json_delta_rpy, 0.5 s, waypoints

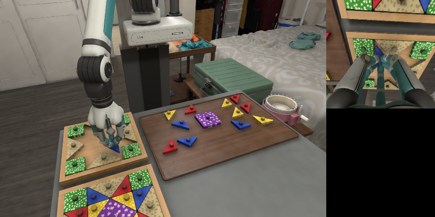R 618 -233 78, 0 0 -100, -72 -69 0, 9, tips 0 -13 147, 12 -3 147, 7 10 147, -8 11 146, -12 -4 147. Base. Camera 1124 -172 537, -80 18 -58, 25 97 -4

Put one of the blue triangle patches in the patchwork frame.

{"arm": {"position": {"x": 0.1, "y": 1.1, "z": -3.1}, "rotation": {"roll": -0.1, "pitch": -0.1, "yaw": 0.0}, "grip": 0.00, "thumb": {"thumb_x": 0.0, "thumb_y": 6.5, "thumb_z": -3.4}, "index": {"index_x": -8.5, "index_y": 2.6, "index_z": -4.7}, "middle": {"middle_x": -5.2, "middle_y": -8.0, "middle_z": -5.3}, "ring": {"ring_x": 4.5, "ring_y": -6.7, "ring_z": -4.6}, "little": {"little_x": 9.2, "little_y": 3.4, "little_z": -5.4}}}
